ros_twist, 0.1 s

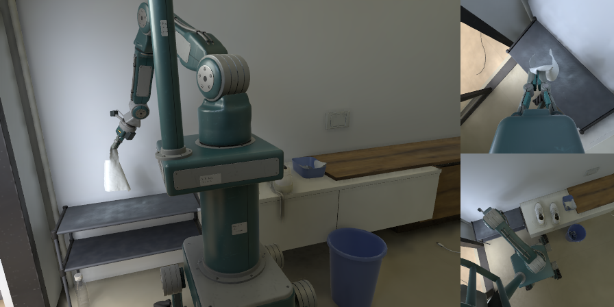R 545 326 726, 30 56 -78, 73 -65 -19, 0. Base. Camera -796 236 1052, 92 -28 -29, -30 -95 -3

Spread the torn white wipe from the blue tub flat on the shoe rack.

twist: {linear: {x: 0.028, y: 0.230, z: -0.059}, angular: {x: 0.02, y: 0.08, z: 0.20}}
gripper: {position: 0.000}
cmd_vel: {linear: {x: 0.000, y: 0.000}, angular: {z: 0.00}}
